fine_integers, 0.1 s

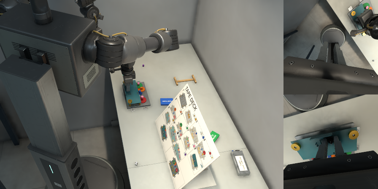R 390 -178 55, 0 0 -100, 84 55 0, 19. L 372 5 314, 0 0 -100, -34 -94 0, 19. Base. Camera -689 -696 1231, 65 26 -72, 38 -93 1
38952,-17754,5496,14939,27632,21,1939,37161,477,31423,-30929,5405,49,1860,0,0,0

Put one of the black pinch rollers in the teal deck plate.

38976,-17903,6580,14936,27637,20,1948,37210,466,31419,-30931,5404,50,1860,-1,0,-1
